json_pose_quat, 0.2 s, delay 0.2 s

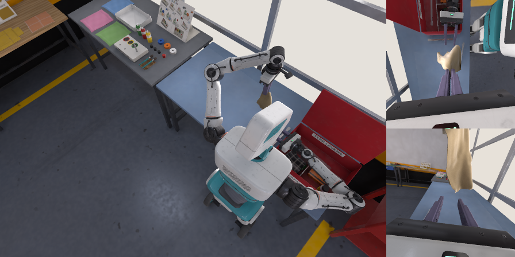R 385 68 208, 16 98 -16, 99 -16 1, 46. L 390 173 477, 0 0 -100, -100 -6 0, 5. Base. Camera -379 -138 1489, 30 39 -87, 69 -72 -8
{"right": {"position": [0.385, 0.068, 0.208], "rotation": [0.420, -0.577, -0.495, -0.495], "gripper": 0.046}, "left": {"position": [0.390, 0.173, 0.477], "rotation": [0.000, -0.727, 0.686, -0.001], "gripper": 0.005}, "base": [0.000, 0.000, 0.000]}

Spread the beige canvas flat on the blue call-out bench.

{"right": {"position": [0.396, 0.099, 0.231], "rotation": [0.379, -0.615, -0.441, -0.533]}, "left": {"rotation": [0.000, -0.727, 0.687, -0.001], "gripper": 0.000}}
